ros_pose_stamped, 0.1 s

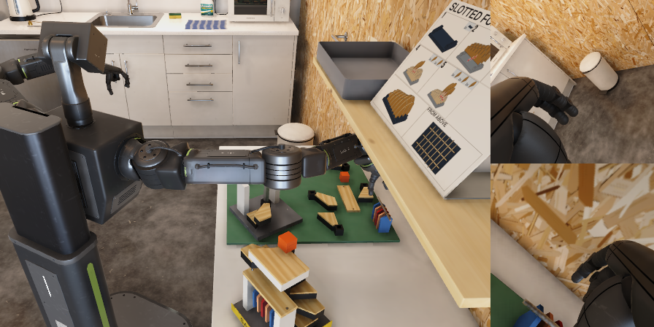R 493 -722 867, 0 -8 -100, 48 -87 7, 42, tips 13 2 105, 13 77 105, 5 37 63, -8 34 56, -18 33 50. L 522 319 1001, 14 -4 -99, -96 25 -14, 60, tips 13 -3 105, 20 -75 105, 5 -76 105, -9 -33 56, -18 -32 50. Base. Camera -560 -761 1561, 76 37 -53, 44 -90 1
right_pose: {position: {x: 0.4932, y: -0.7219, z: 0.8672}, orientation: {x: 0.968, y: 0.248, z: -0.010, w: 0.039}}
right_gripper: {position: 0.0417}
right_thumb: {thumb_x: 0.0129, thumb_y: 0.0024, thumb_z: 0.1046}
right_index: {index_x: 0.0129, index_y: 0.0768, index_z: 0.1050}
right_middle: {middle_x: 0.0052, middle_y: 0.0366, middle_z: 0.0625}
right_ring: {ring_x: -0.0082, ring_y: 0.0340, ring_z: 0.0558}
right_little: {little_x: -0.0178, little_y: 0.0329, little_z: 0.0502}
left_pose: {position: {x: 0.5225, y: 0.3190, z: 1.0009}, orientation: {x: -0.608, y: 0.791, z: -0.056, w: 0.043}}
left_gripper: {position: 0.0603}
left_thumb: {thumb_x: 0.0129, thumb_y: -0.0025, thumb_z: 0.1047}
left_index: {index_x: 0.0198, index_y: -0.0751, index_z: 0.1053}
left_middle: {middle_x: 0.0049, middle_y: -0.0757, middle_z: 0.1055}
left_ring: {ring_x: -0.0086, ring_y: -0.0335, ring_z: 0.0555}
left_little: {little_x: -0.0181, little_y: -0.0325, little_z: 0.0497}
base: {forward: 0.0000, left: 0.0000, turn_left: 0.000}

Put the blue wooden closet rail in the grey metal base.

right_pose: {position: {x: 0.4941, y: -0.7211, z: 0.8581}, orientation: {x: 0.969, y: 0.244, z: -0.011, w: 0.039}}
right_gripper: {position: 0.0370}
right_thumb: {thumb_x: 0.0129, thumb_y: 0.0074, thumb_z: 0.1046}
right_index: {index_x: 0.0129, index_y: 0.0707, index_z: 0.1050}
right_middle: {middle_x: 0.0052, middle_y: 0.0368, middle_z: 0.0631}
right_ring: {ring_x: -0.0083, ring_y: 0.0343, ring_z: 0.0558}
right_little: {little_x: -0.0172, little_y: 0.0324, little_z: 0.0503}
left_pose: {position: {x: 0.5226, y: 0.3191, z: 1.0008}, orientation: {x: -0.608, y: 0.791, z: -0.057, w: 0.043}}
left_gripper: {position: 0.0606}
left_thumb: {thumb_x: 0.0130, thumb_y: -0.0026, thumb_z: 0.1047}
left_index: {index_x: 0.0198, index_y: -0.0753, index_z: 0.1053}
left_middle: {middle_x: 0.0049, middle_y: -0.0758, middle_z: 0.1055}
left_ring: {ring_x: -0.0087, ring_y: -0.0334, ring_z: 0.0555}
left_little: {little_x: -0.0174, little_y: -0.0327, little_z: 0.0490}
